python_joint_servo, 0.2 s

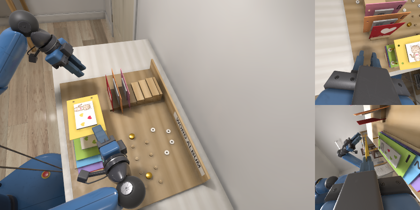R joints -1 7 98 81 -104 13, 432 5 131, -21 96 -21, 3 -20 -98, 1. L joints 27 -9 141 26 -105 -34, 415 282 124, 54 -20 -82, -34 -94 0, 24. Torso joints 622. Base. Camera 444 -284 692, 30 49 -82, 93 -34 14
right.servo_j([-0.018, 0.124, 1.708, 1.415, -1.809, 0.235])
right.gripper.move(0.001)
left.servo_j([0.477, -0.158, 2.459, 0.455, -1.829, -0.601])
left.gripper.move(0.024)
torso.move(0.622)
base.move(0.000, 0.000, 0.000)

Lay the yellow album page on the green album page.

right.servo_j([-0.015, 0.101, 1.674, 1.404, -1.802, 0.208])
right.gripper.move(0.000)
left.servo_j([0.476, -0.158, 2.458, 0.454, -1.828, -0.601])
